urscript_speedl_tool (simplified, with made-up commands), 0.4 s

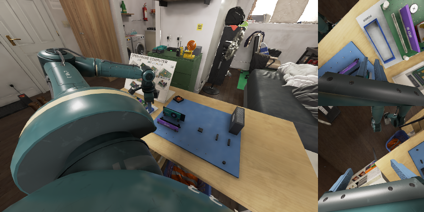R 397 201 -148, 0 100 1, -54 -1 84, 110. L -54 408 469, 0 100 0, -12 0 99, 19. Base. Head 57 40. Camera 496, 0 64 77, 100 0 0

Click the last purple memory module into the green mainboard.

right: speedl(in_tool([0.000, 0.000, 0.000, 0.00, 0.00, 0.00]), a=5)
right: rq_move(0)
left: speedl(in_tool([-0.099, -0.089, 0.011, -0.01, 0.01, 0.73]), a=5)
left: rq_move(210)
set_base([0.000, 0.000, 0.000])
set_head([0.00, 0.00])
